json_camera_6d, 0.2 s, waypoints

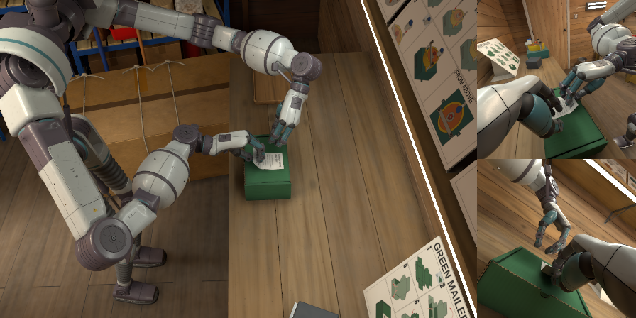R 58 -6 1616, 64 53 56, 77 -45 -45, 0, tips 22 51 152, 33 68 154, 9 69 152. L 121 -78 1634, -37 66 65, -1 -71 71, 17, tips 22 -39 153, 34 -77 155, 9 -77 154. Base. Camera 1278, -5 -68 -73
{"right": {"position": [0.058, -0.006, 1.616], "rotation": [-0.011, -0.720, 0.694, 0.769, -0.450, -0.454], "gripper": 0.000, "thumb": [0.022, 0.051, 0.152], "index": [0.033, 0.068, 0.154], "middle": [0.009, 0.069, 0.152]}, "left": {"position": [0.121, -0.078, 1.634], "rotation": [-0.929, -0.255, -0.270, -0.012, -0.708, 0.707], "gripper": 0.017, "thumb": [0.022, -0.039, 0.153], "index": [0.034, -0.077, 0.155], "middle": [0.009, -0.077, 0.154]}, "base": [0.000, 0.000, 0.000]}

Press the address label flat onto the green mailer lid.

{"right": {"position": [0.059, -0.005, 1.615], "rotation": [-0.012, -0.721, 0.693, 0.769, -0.450, -0.455], "gripper": 0.000, "thumb": [0.022, 0.054, 0.151], "index": [0.033, 0.066, 0.153], "middle": [0.009, 0.066, 0.151]}, "left": {"position": [0.120, -0.039, 1.612], "rotation": [-0.929, -0.250, -0.273, -0.021, -0.701, 0.713], "gripper": 0.017, "thumb": [0.022, -0.040, 0.153], "index": [0.034, -0.077, 0.155], "middle": [0.009, -0.077, 0.155]}, "base": [0.000, 0.000, 0.000]}
